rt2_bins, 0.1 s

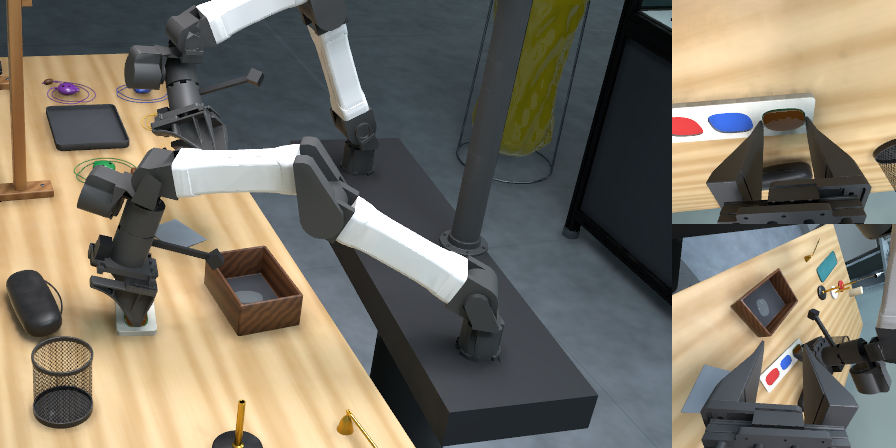R 393 -97 199, -4 78 -63, 54 55 64, 48. L 551 82 24, 27 -1 -96, 6 100 1, 52. Camera 761 1436 994, -31 -81 -50, -95 29 12

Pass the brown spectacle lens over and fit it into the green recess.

0 128 128 128 128 128 128 92 128 128 128 128 128 128 37
